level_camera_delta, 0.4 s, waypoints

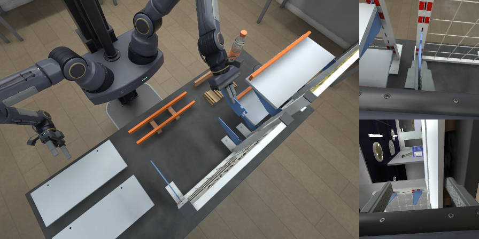R -511 829 146, 63 4 -77, -3 100 3, 94. L 228 592 320, 48 65 -59, -77 0 -63, 2. Base. Camera 912, 3 93 37, 100 -4 0

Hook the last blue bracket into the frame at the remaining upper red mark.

R500500500 L535493448499500500498
